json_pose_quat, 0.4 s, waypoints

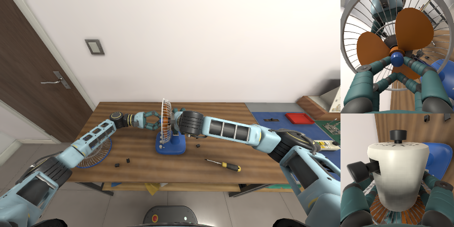R 499 -38 234, 65 13 -75, -76 1 -65, 81, tips 19 -47 131, 19 51 131, -19 50 132, -19 -47 132. L 518 49 217, 5 -100 -5, -58 1 -82, 18, tips 19 17 131, 19 -17 131, -19 -5 127, -19 5 127. Base. Head 0 47. Camera 135 -2 680, 68 0 -73, 0 -100 0
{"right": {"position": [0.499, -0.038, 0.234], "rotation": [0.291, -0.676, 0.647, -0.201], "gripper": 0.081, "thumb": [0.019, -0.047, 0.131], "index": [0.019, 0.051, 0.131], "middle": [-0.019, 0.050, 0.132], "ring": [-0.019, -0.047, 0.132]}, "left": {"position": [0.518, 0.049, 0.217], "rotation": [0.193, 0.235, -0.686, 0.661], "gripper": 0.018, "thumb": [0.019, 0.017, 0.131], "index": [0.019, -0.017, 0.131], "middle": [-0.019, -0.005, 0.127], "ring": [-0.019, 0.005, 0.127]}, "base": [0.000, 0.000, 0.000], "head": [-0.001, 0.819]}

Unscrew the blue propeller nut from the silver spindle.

{"right": {"position": [0.498, -0.036, 0.233], "rotation": [0.293, -0.674, 0.647, -0.201], "gripper": 0.066, "thumb": [0.019, -0.006, 0.123], "index": [0.018, -0.014, 0.109], "middle": [-0.020, -0.014, 0.112], "ring": [-0.020, 0.015, 0.110]}, "left": {"position": [0.502, 0.051, 0.211], "rotation": [0.515, 0.546, -0.495, 0.438], "gripper": 0.003, "thumb": [0.019, -0.014, 0.114], "index": [0.019, 0.026, 0.100], "middle": [-0.019, 0.024, 0.105], "ring": [-0.019, -0.023, 0.105]}}
